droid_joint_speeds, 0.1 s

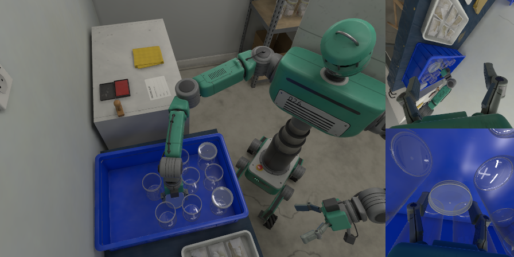R joints 81 31 94 65 -94 -74 -15, 677 -259 46, 15 16 -98, -74 68 0, 80. L joints 152 22 18 121 113 -14 -18, 546 143 270, 58 -60 -55, 80 28 53, 116. Torso joints 231. Base. Camera 896 -27 1044, -45 -33 -83, -61 79 2

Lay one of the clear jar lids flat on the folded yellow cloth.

[0.24, 0.06, -0.02, 0.13, 0.13, -0.19, 0.08, 0.40, 0.00, 0.00, 0.00, 0.00, 0.00, 0.00, 0.00, 0.00, 0.001, 0.000, 0.000, 0.00]
